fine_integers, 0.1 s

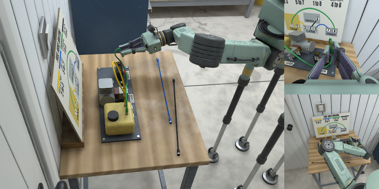R 688 -305 109, 97 -13 -22, -12 -99 6, 9. Base. Camera 1091 602 845, -34 -62 -70, -90 44 5
68793,-30467,10915,23532,-851,18824,916,0,0,0

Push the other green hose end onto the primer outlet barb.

69806,-29480,11315,21987,-1400,20908,0,0,-4,0
